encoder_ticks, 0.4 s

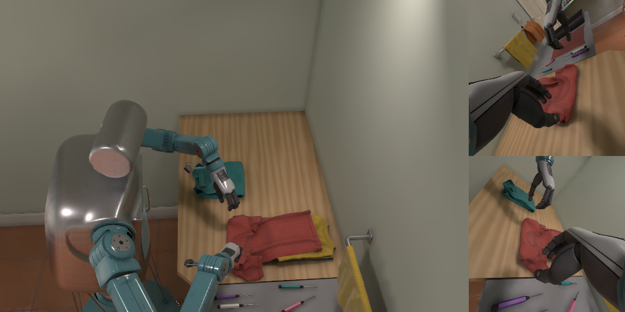R joints 65 69 -68 135 63 -46 14, 412 -160 888, 8 11 -99, 59 80 14, 36, tips 15 21 124, 21 72 125, 4 73 125. L joints 39 36 -33 129 54 -78 1, 433 94 888, 8 -11 -99, -54 83 -14, 36, tips 15 -21 125, 21 -73 126, 4 -72 126. Torso joints 244. Base. Camera 290 -989 2220, 11 70 -71, 99 -14 2
2785,2831,1275,3586,2768,1520,2211,36,15,21,124,21,72,125,4,73,125,2492,2460,1667,3520,2668,1164,2063,36,15,-21,125,21,-73,126,4,-72,126,244,0,0,2048

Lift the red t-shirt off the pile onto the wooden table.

2817,2777,1262,3511,2877,1504,2059,37,15,21,124,21,73,125,4,73,125,2549,2424,1638,3414,2724,1173,1961,40,16,-19,125,21,-74,126,4,-75,126,244,0,0,2048
